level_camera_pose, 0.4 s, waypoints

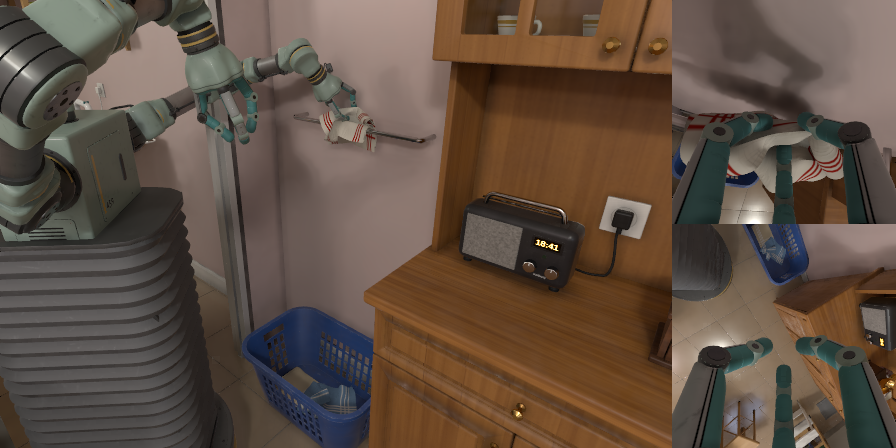R -171 176 758, 26 94 21, 96 -23 -16, 30, tips 0 -22 146, 20 11 146, -20 11 147. L 34 257 1387, 56 73 39, 76 -64 10, 31, tips 0 25 148, 19 -11 146, -20 -12 146. Camera 1400, 0 43 90, 100 0 0
R457544439526594521596477484030t500500500i500500500m500500500 L509564597556573539576436510031t500500500i500500500m500500500

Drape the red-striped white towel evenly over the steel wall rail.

R457544439526594521596477484029t500499500 L509563597556573539576436510042t500504499i506496500m494497500
